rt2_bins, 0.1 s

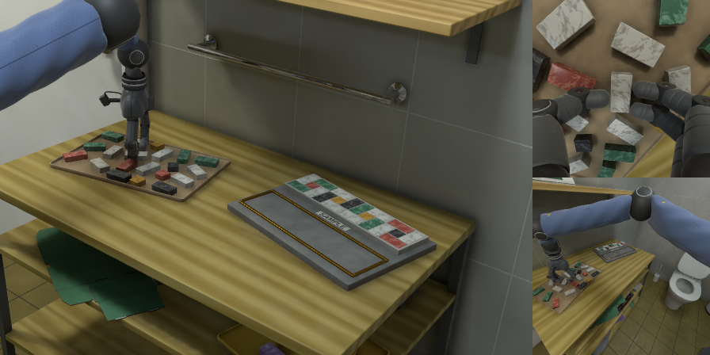R 914 43 22, -1 1 -100, 74 67 0, 26, tips 0 -25 159, 15 23 160, -15 23 160. Base. Camera -149 -1284 793, 69 57 -44, 66 -75 5

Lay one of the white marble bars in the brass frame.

0 128 128 127 128 128 128 211 128 128 128 128 128 128 128 128 128 128 128 128
